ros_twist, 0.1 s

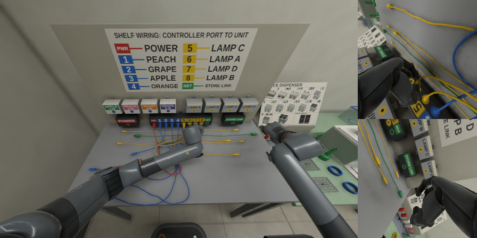R 481 -465 142, 26 -53 -81, 96 22 17, 16, tips 17 24 107, 26 68 109, 6 44 75, -13 41 67. L 605 -86 62, 77 36 -52, -16 91 39, 0, tips 16 -34 107, 25 -56 110, 6 -45 63, -14 -43 56. Base. Camera 132 -2 617, 71 -2 -70, -3 -100 0

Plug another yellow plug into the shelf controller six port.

right_twist: {linear: {x: 0.000, y: 0.000, z: 0.000}, angular: {x: 0.00, y: 0.00, z: 0.00}}
right_gripper: {position: 0.016}
right_thumb: {thumb_x: 0.000, thumb_y: 0.000, thumb_z: 0.000}
right_index: {index_x: 0.000, index_y: 0.000, index_z: 0.000}
right_middle: {middle_x: 0.000, middle_y: 0.000, middle_z: 0.000}
right_ring: {ring_x: 0.000, ring_y: 0.000, ring_z: 0.000}
left_twist: {linear: {x: 0.049, y: -0.002, z: -0.024}, angular: {x: 0.00, y: 0.00, z: 0.00}}
left_gripper: {position: 0.000}
left_thumb: {thumb_x: 0.000, thumb_y: 0.000, thumb_z: 0.000}
left_index: {index_x: 0.000, index_y: 0.000, index_z: 0.000}
left_middle: {middle_x: 0.000, middle_y: 0.000, middle_z: 0.000}
left_ring: {ring_x: 0.000, ring_y: 0.000, ring_z: 0.000}
cmd_vel: {linear: {x: 0.000, y: 0.000}, angular: {z: 0.00}}
